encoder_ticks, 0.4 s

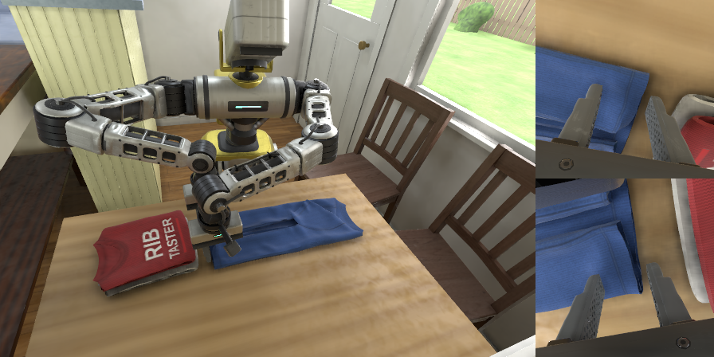R joints 103 44 -107 128 -89 74 -105, 337 -126 812, 3 6 -100, 13 -99 -5, 41. L joints 93 -12 -98 57 98 -87 -103, 448 -112 811, -4 5 -100, 13 -99 -5, 42. Torso joints 282. Base. Camera 857 -126 1395, -74 21 -64, 20 98 9
3219,2545,825,3502,1037,2891,854,41,3104,1906,930,2699,3168,1053,872,42,282,0,0,2048

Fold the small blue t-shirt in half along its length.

3203,2540,800,3499,1005,2868,861,41,3089,1900,911,2693,3164,1073,870,42,284,0,0,2048
